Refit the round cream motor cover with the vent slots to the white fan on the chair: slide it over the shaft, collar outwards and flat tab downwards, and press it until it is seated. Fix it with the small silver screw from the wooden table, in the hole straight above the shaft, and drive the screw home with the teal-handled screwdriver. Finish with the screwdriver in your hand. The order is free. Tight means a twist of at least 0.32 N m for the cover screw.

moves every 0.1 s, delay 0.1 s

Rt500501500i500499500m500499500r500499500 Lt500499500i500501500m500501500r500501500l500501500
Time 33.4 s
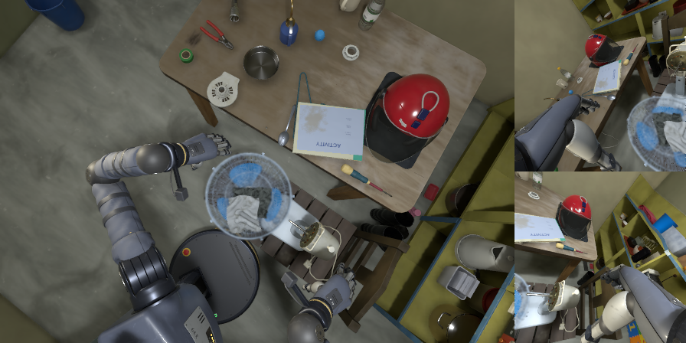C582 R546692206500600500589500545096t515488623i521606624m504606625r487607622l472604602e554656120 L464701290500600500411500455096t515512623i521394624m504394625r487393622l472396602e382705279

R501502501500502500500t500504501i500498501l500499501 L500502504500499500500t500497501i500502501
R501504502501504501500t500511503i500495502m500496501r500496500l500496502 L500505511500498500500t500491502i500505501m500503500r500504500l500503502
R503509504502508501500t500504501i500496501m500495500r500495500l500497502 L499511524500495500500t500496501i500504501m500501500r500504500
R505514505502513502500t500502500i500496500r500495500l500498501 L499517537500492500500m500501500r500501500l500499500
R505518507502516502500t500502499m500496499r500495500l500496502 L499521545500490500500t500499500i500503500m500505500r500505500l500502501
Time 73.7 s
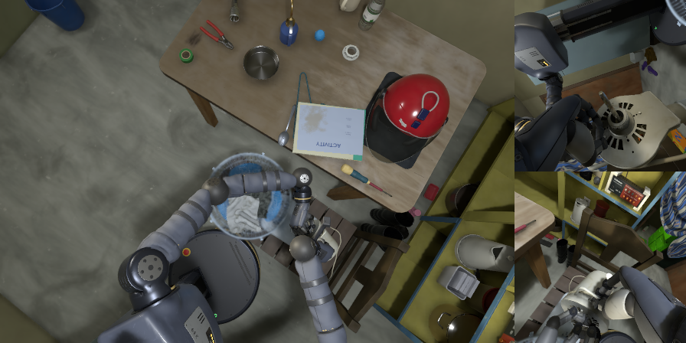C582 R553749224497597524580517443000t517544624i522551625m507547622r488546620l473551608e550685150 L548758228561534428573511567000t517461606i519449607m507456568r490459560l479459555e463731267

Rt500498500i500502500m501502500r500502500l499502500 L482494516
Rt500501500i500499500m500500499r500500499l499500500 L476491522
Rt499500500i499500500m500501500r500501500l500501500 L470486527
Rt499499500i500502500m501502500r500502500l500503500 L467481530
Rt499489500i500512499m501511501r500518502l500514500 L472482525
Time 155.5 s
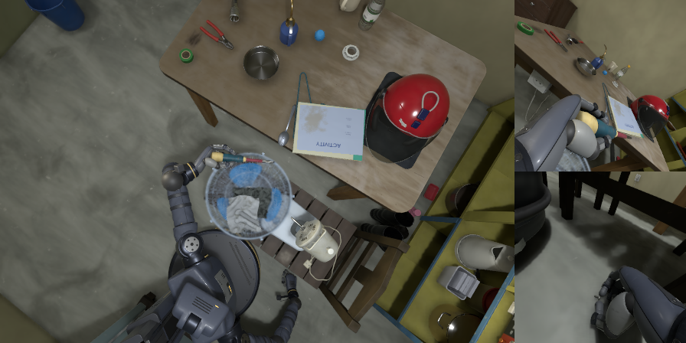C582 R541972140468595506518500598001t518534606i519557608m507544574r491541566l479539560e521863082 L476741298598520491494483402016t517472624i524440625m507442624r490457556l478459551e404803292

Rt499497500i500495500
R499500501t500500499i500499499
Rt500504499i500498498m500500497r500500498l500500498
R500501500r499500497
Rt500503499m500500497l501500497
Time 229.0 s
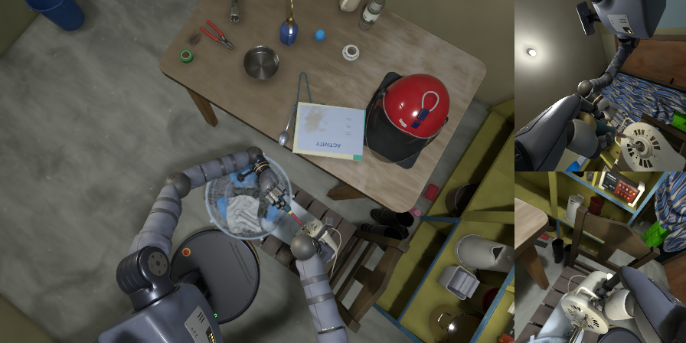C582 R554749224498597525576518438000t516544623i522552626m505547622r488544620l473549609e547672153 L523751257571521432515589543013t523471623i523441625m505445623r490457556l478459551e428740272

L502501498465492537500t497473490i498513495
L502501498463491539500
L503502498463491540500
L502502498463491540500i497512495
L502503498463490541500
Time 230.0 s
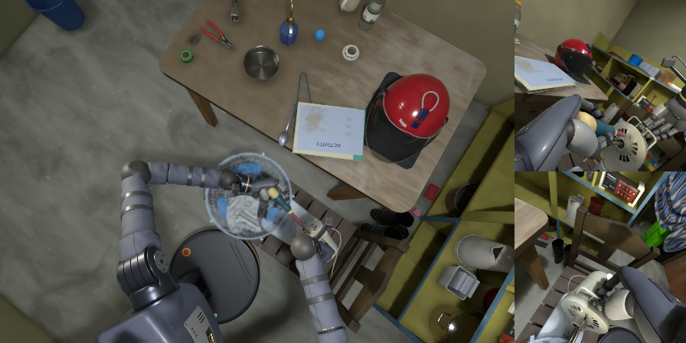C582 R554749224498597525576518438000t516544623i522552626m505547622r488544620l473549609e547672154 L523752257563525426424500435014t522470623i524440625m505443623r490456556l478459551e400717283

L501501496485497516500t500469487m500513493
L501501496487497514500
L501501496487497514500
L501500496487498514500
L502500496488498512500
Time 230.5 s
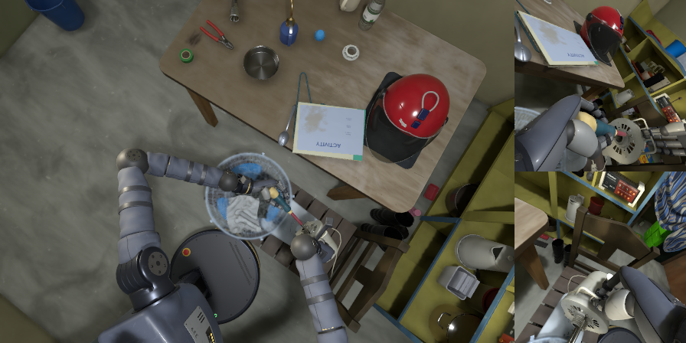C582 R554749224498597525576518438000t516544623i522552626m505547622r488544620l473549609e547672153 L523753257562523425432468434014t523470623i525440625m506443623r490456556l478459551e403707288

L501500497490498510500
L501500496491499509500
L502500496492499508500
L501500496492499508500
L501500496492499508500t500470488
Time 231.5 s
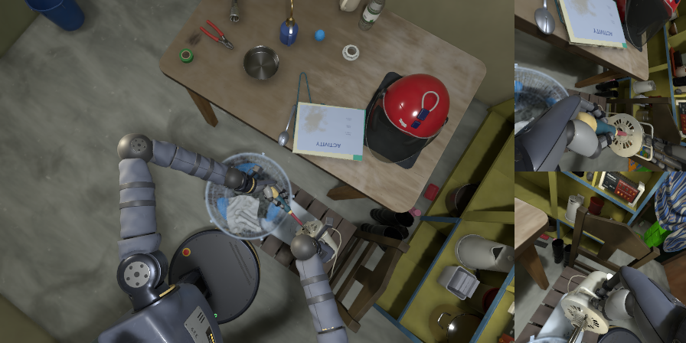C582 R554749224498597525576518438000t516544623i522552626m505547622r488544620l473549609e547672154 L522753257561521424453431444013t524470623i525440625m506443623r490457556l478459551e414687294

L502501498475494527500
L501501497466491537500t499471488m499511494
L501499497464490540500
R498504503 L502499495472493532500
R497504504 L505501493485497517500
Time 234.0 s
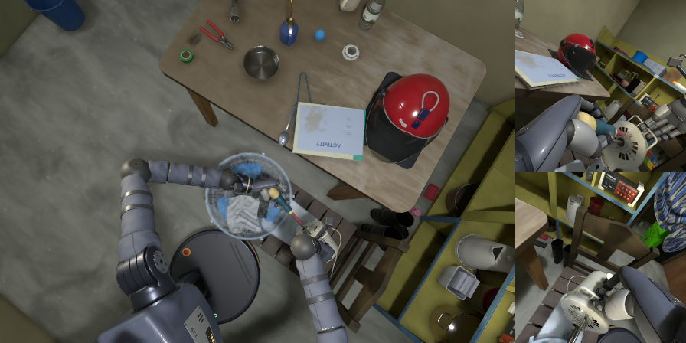C582 R554749224498597524576517437000t516545623i522552626m505547622r488545620l473550609e547672154 L524752257563526427422517440013t525470623i523440625m505445622r490457556l478459551e400719282

L505499491533511460500e518545473
Rt502530483 L504499491533511460500
L504499490533512460500
L504499490533512461500
L503499490533513461500t495469487
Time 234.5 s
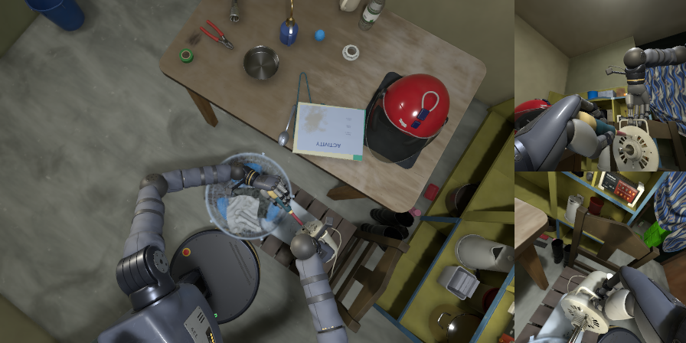C582 R554749224498597524576517437000t516545623i521552626m505547622r488545620l473550609e547672154 L524752257568526431453587486013t525470623i523440625m505445622r490457556l478459551e408738271

L503500490533513461500
L503501490533513461500
L503501490533513462500t495470487i498515494m500510495
L504501491524511472500
L504502491511507487500
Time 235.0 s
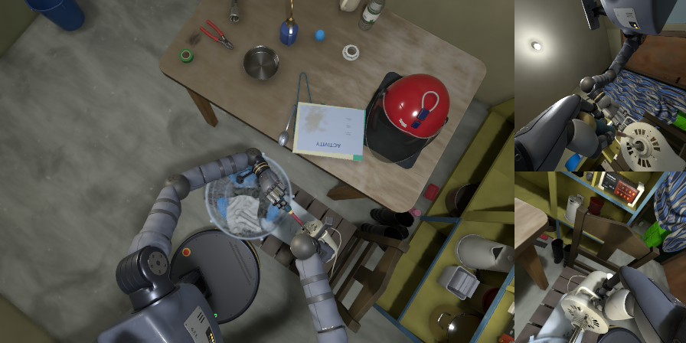C582 R554749224498597524576517437000t516545623i521552626m505547622r488544620l473550609e547672154 L523751257571521433518587546012t524470623i523440624m504445622r490457556l478459551e427741271

Lt495471488m501509495
hold
hold
Le507499501
Le506493507
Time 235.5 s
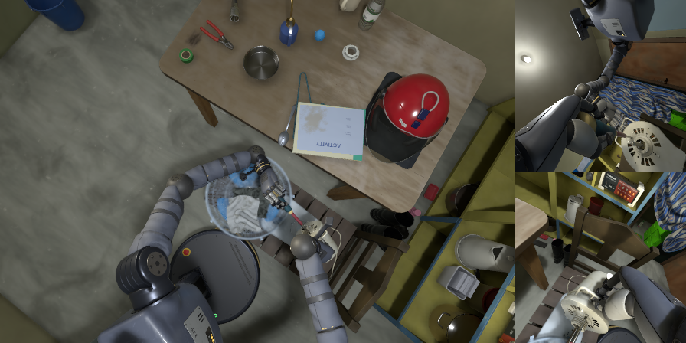C582 R554749224498597524576517437000t516545623i521552626m505547622r488545620l473550609e547672154 L523751257571520433524584550013t524471623i523441624m505445622r490457556l478459551e431740271

Le506488511
Le507487511
Le508487510
Le509487510
Le510487509
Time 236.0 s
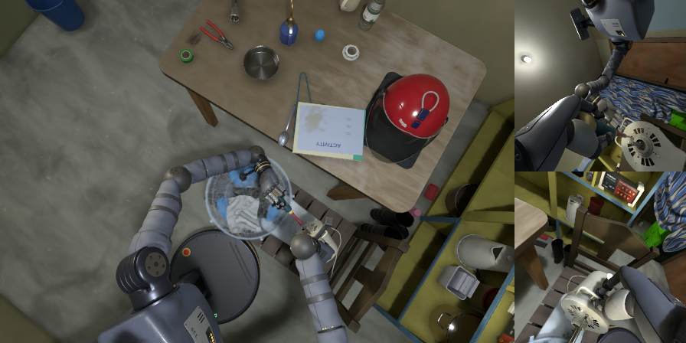C582 R554749224498597524576517437000t516545623i521552626m505547622r488545620l473550609e547672154 L523751257571520433524584550013t524471623i523441624m505445622r490457556l478459551e430734277

Le511488508
R498504503 L503501494496502503500
R499504502 L500501496491500509500
L500501497481497520500
R499504502 L501500498471494531500
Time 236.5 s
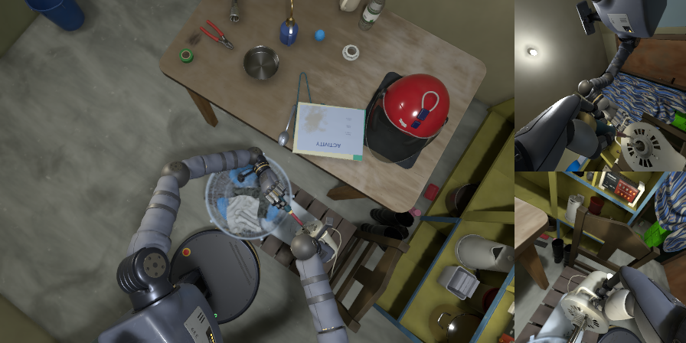C582 R554749224498597525576518438000t516544623i521551626m505547622r488544620l473549609e547672154 L523751257571520433514589542013t524471623i524441624m505445623r490457556l478459551e430729281

L501500498465492538500
L501501498463491539500t498470488
L501501498462491540500t498469487
L502502499462491540500
L501502498462491540500
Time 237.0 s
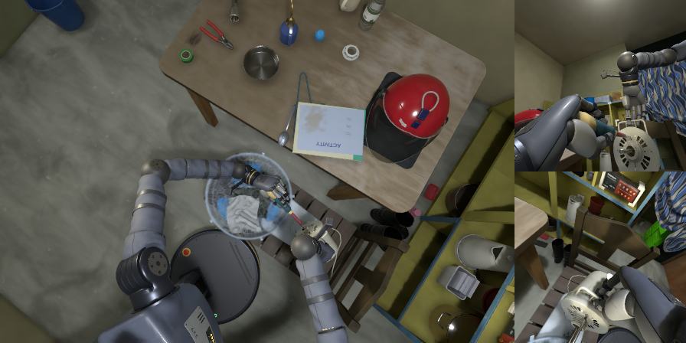C582 R554749224498597525576518438000t516544623i521551626m505547622r488544620l473549609e547672154 L524751257568525431449584481014t522471623i524441624m505444623r490456556l478459551e414725282

L501501498462491540500
L501501498463491540500t499468487i497516494m500512494
L500501497463490540500
L500502497463490540500
L500502497463490540500t499470487
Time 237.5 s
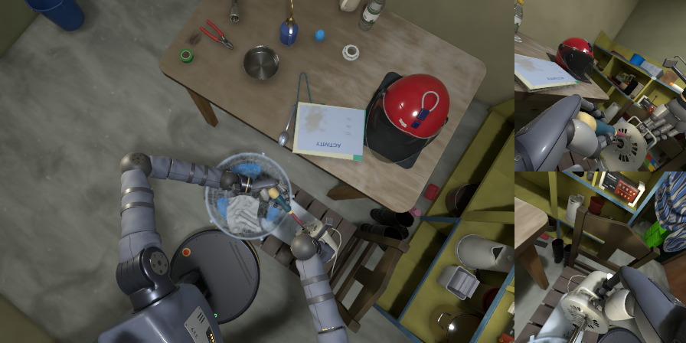C582 R554749224498597525576518438000t516544623i521551626m505547622r488544620l473549609e547672154 L523752257563525426424503436013t523470623i524440625m505443623r490456556l478459551e403713286

L501502498463490540500t499471488i497516493
L500501497463490541500
L500501497463491541500t499472489i497515494m501511495
L499501497463490541500
L500500497463490541500
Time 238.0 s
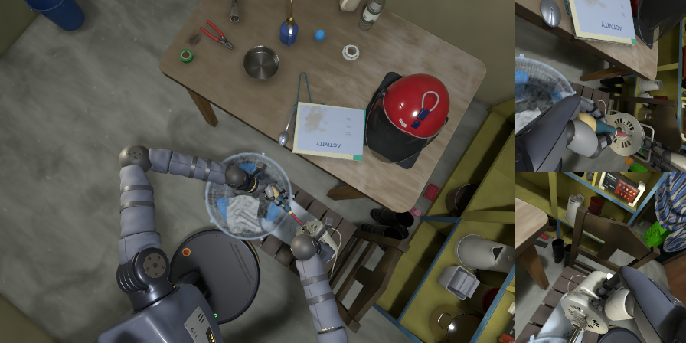C582 R554749224498597525576518438000t516544623i521551626m505547622r488544620l473549609e547672154 L523753257561519423466419453014t524470623i523439625m505444623r490457556l478459551e406704290

L501499497464491540500
R498504503 L503499495474494529500
R497503504 L505501493t497473489m499510494
R496503504 L506502493506502493500
L506502493521507475500
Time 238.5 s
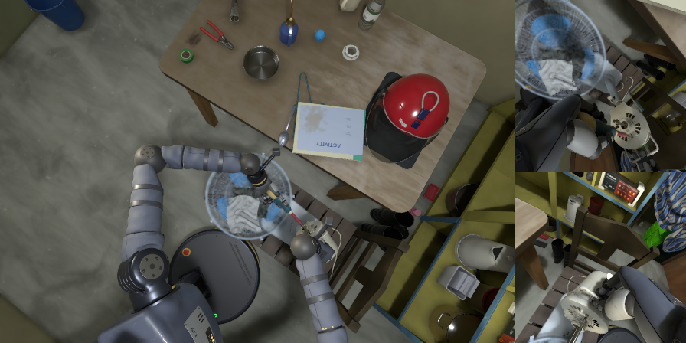C582 R554749224498597524576517437000t516544623i521552626m505547622r488544620l473549609e547672154 L523752256563516424509401486014t523471623i523440625m505444622r490456556l478459551e415707290

L506502493531510466500t499469487i498516493m500511494e482494499
L506501493534511463500t497468486i498517493e483493499
L506500493534511463500t496467486e486499497
L506500494534510463500
L506499494534511462500
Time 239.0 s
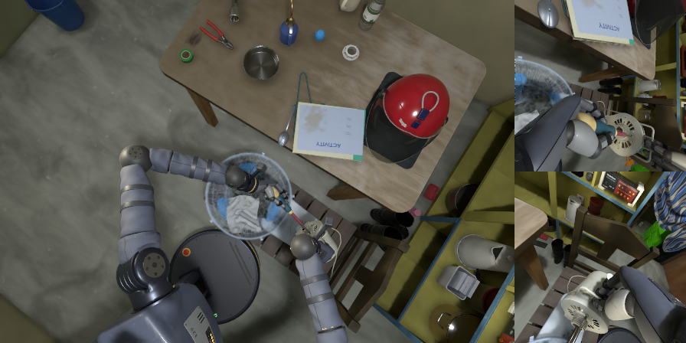C582 R554749224498597525576517437000t516545623i521552626m505547622r488544620l473550609e547672154 L523753257561521424452433443013t525470623i523440625m505445622r490457556l478459551e407704290

R496503505 L506499493534511461500
L506499494534511461500
L505499494534511461500e498540483
L505498493534511461500e506537485
R497503504 L505498492533510461500e513534486
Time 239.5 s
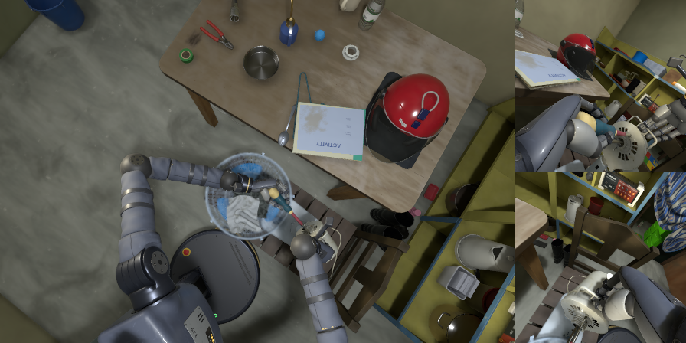C582 R554749224498597524576517437000t516545623i521552626m505547622r488544620l473550609e547673154 L524752257563526427422526442012t525469623i523440625m505444622r490457556l478459551e403718283

L505498491533511460500
L504499491533511460500t495469487
L504499491533512461500
L503499491533512461500
L503499490533512460500
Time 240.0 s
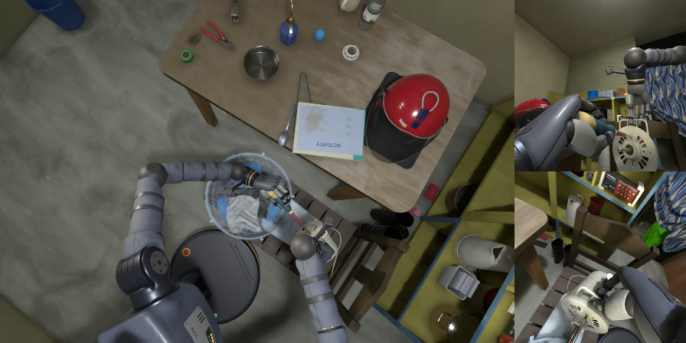C582 R554749224498597524576517437000t516545623i521552626m505547622r488544620l473550609e547672154 L524752257568526431453587486012t525470623i523440625m505444622r490457556l478459551e411728280

R497503504 L503500490533512460500
L503500490534513461500
L503501491533513462500t495470487i498516494m501510495
L504501491524510473500
L504502491510506487500
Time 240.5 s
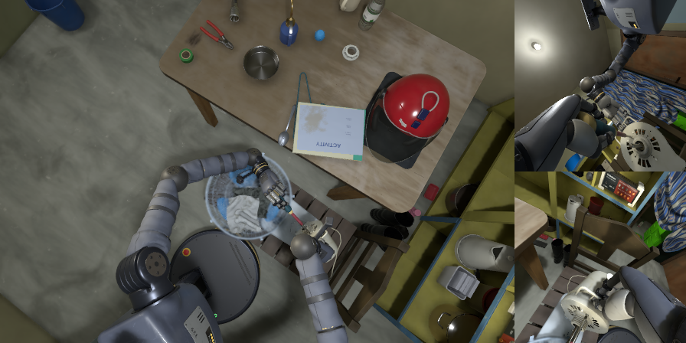C582 R554749224498597524576517437000t516545623i521552626m505547622r488544620l473550609e547672154 L524751257572520433518587546013t525470623i523440625m505445622r490457556l478459551e428733278

Lt495471488i498515494m500509495
L504502492500504499500
L504502492i497514495m499509496
Lt494472489i497513495
hold
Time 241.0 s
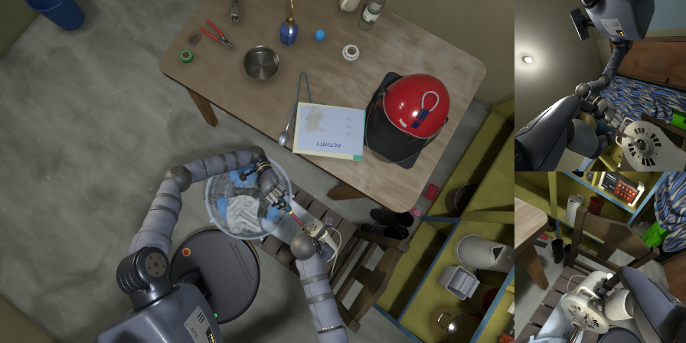C582 R554749224498597524576517437000t516545623i521552626m505547622r488544620l473550609e547672154 L523751256571519433524584549013t525471623i523441625m505445622r490457556l478459551e431733277

R498503503 L503501494497501504500m500508496
R499504502 L501499496492500510500
L501499497482497521500
L502500498472493531500t495473490
L502501498465491537500
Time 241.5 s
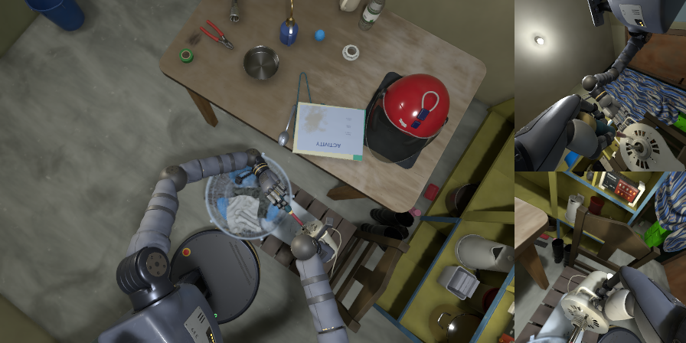C582 R554749224498597525576518438000t516544623i521551626m505547622r488544620l473549609e547672154 L524750257570523433502594534013t523471623i524441625m505445623r490457556l478459551e426733278

L502502498463490540500
R499504502 L502503498463490541500t498473490i498512495
L502503498463490540500e470479509
L501504498463490540500t499472489i497513495m501510495
L501504498463490541500
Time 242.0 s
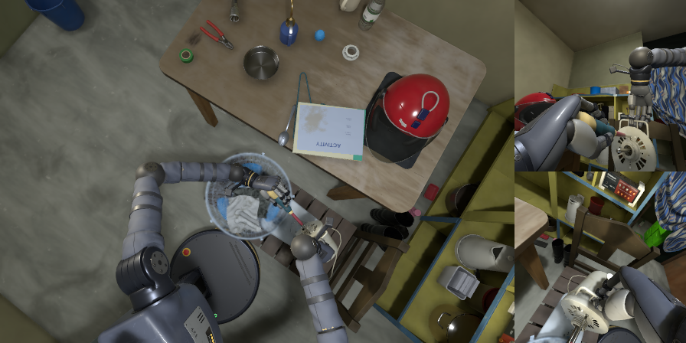C582 R554749224498597525576518438000t516544623i521551626m505547622r488544620l473549609e547673154 L524751257566527430438572469014t522471623i524441625m505444623r490456556l478459551e409727280

L500503497463490541500t499471488i497515494m501511494
L500502496463490541500
L500502496466491537500
L500501496470492533500
L500501496473493530500t498471488i497517493m499513493e512467515
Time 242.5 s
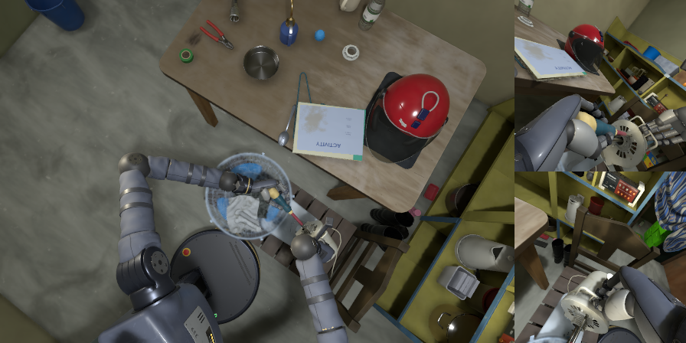C582 R554749224498597525576518438000t516544623i521551626m505547622r488544620l473549609e547673153 L523753257562525426426487434014t524470623i524440625m506443623r490456556l478459551e401713285

L500501497474493529500
L499501496474493529500
L499501496473493531500
L500501496469492535500
L500501496466491538500t498472488i496516493m499511494
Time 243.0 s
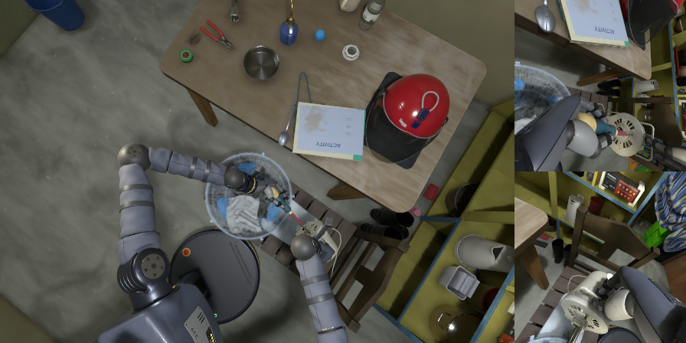C582 R554749224498597525576518438000t516544623i521551626m505547622r488544620l473549609e547673154 L523753256560521423460425447013t525470623i525440625m506444623r490457556l478459551e406702290

L500500496464490540500
Rt502530484i496472486l500496499 L501500496467491538500
R497503503 L503501493480496524500
R496503505 L506502492496501506500
L506503492512506487500
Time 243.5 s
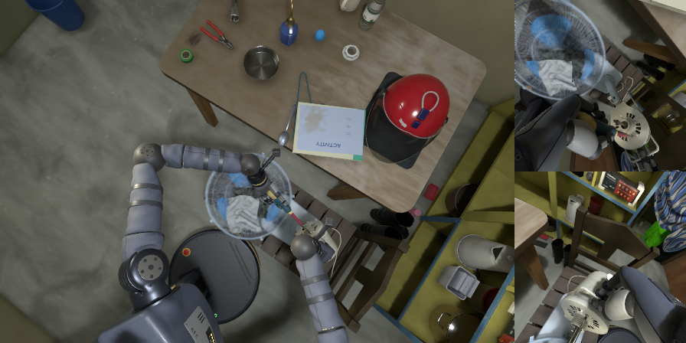C582 R554749224498597525576517437000t516544623i522552626m505547622r488544620l472548609e547672154 L523752256562516423514401490013t524471623i525441624m505445622r489456556l478459551e417705291

L506503492524509474500t496470488i496514495m500509496
L506502492530511467500t496469487i496514494
Rl502497498 L506501492532511465500e486497498
L506501493533511465500e489498498
L507500493532511466500
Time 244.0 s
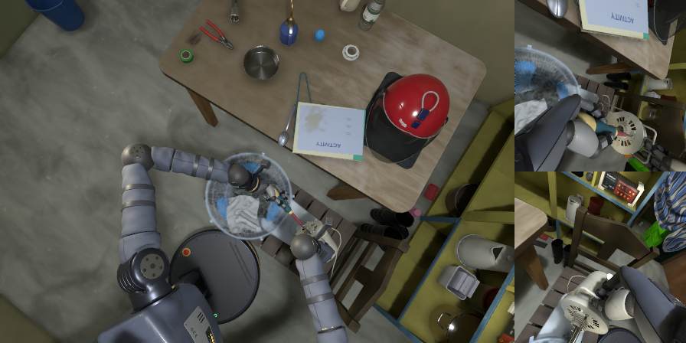C582 R554749224498597525576517437000t516544623i522552626m505547622r488544620l473549609e547673154 L523753256561521423462422449012t525470623i524440624m505445622r490457556l478459551e409703291

L506500492530510468500
L506500492528510469500
L507500492528510468500
L507500492530511466500t495469487i497517494m500511495
Rt505536477i496473486r500499500l500498500 L506499492532511464500t495468486i497517493
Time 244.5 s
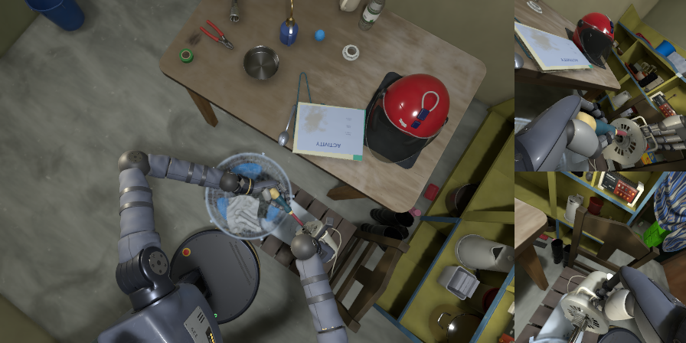C582 R554749224498597525576517437000t516544623i522552626m505547622r488544620l473549609e547673154 L524753257561526425425489435012t525469622i524440624m505445622r490457556l478459551e403710287

L506499491532511463500
L505500491531511463500t495469486
Rt504534479r501497498l501497498 L504500491531511463500
L504499490531511463500
L504499490531512463500
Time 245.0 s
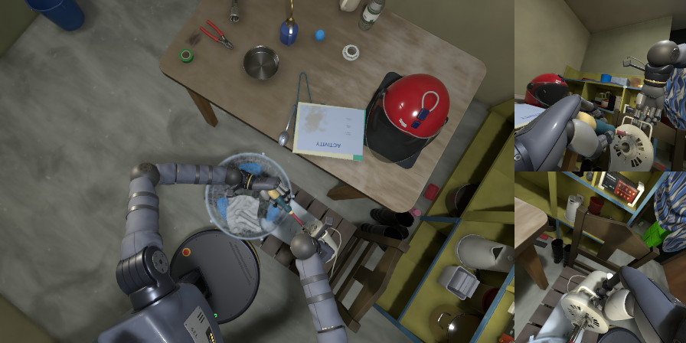C582 R554749224498597524576517437000t517545622i522553626m505547622r488544620l473550610e547672154 L524752257566528430435567465012t525469622i524440625m505445622r490457556l478459551e405726279

L504500490522510473500
L504501490510506487500
Lt495470487i497516494m501510495
hold
hold
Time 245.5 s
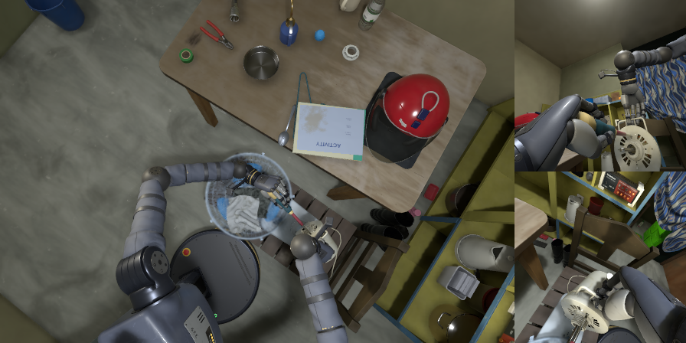C582 R554749224498597524576517437000t517545622i522553626m505547622r489544620l473550609e547672154 L524751257569526432457590491012t525470623i523440625m505445622r490457556l478459551e412732277

L504501490502504496500
L504501490506505492500
L504501489508506489500
L504501489508506489500
L504501489509506489500
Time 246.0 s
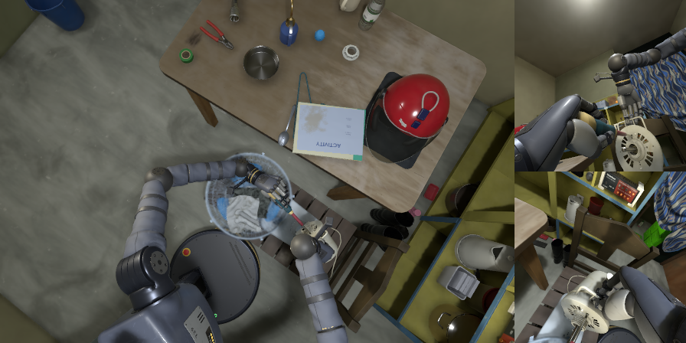C582 R554749224498597524576517437000t517546622i522553626m505547622r489544620l473550609e547672154 L524751257570525433466594500012t525470623i523440625m505445622r490457556l478459551e414733276

L504501489509506489500
L504501490509507489500t494471488i498516494m500510495
Rt503533480l502497499 L505501490509507489500
L504502490509506489500
L504502489509506489500
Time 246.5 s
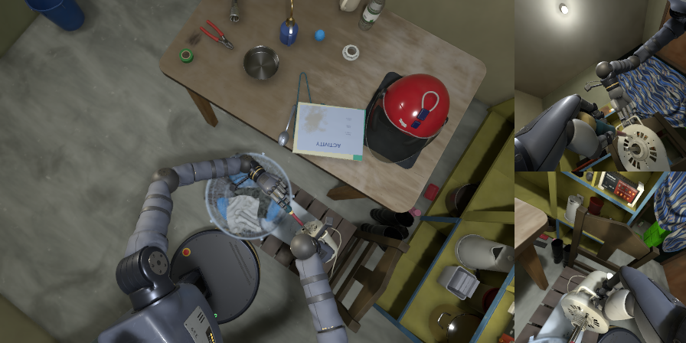C582 R554749224498597524576517437000t516546622i522553626m505547622r489545620l473551609e547672154 L524751256571524434484597518012t525470623i523440625m505445622r490457556l478459551e419735276

L504502490509506489500
L505502490509506489500
L505502490509506489500
L504502490509506489500
L504502490509506489500
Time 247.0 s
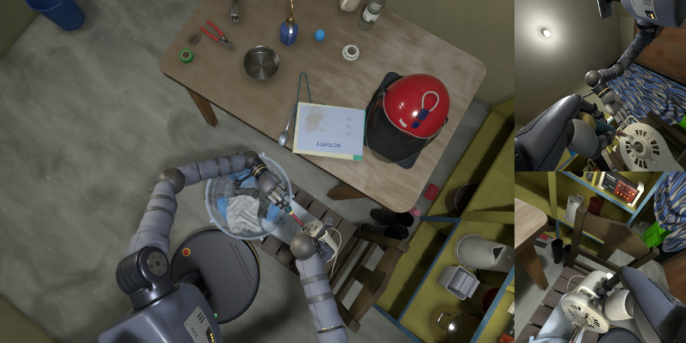C582 R554749224498597524576517437000t516546622i522553626m505547622r489545620l474551610e547672154 L524751256572522434505593536012t525470623i523441625m505445622r490457556l478459551e425735276

L504502490510506489500
L505502490510506489500t494472489i498514495m500509496
L505502490509506489500
Rt503532481l500496499 L505502490506505492500
hold
